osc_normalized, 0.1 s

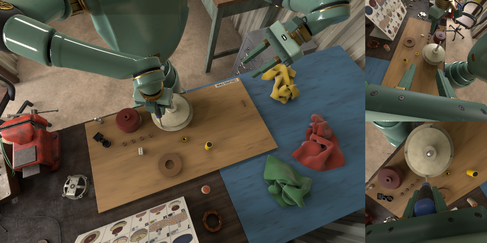R 478 -67 224, 1 0 -100, 47 88 0, 29. L 501 237 360, -1 -71 -70, -100 1 0, 45. Base. Camera 770 -78 801, -36 13 -93, 34 94 0

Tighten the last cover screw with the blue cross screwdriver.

[0.000, 0.000, 0.000, -0.006, 0.002, 0.364, 0.66, 0.000, 0.000, 0.000, 0.000, 0.000, 0.000, 0.18, 0.000, 0.000, 0.000]
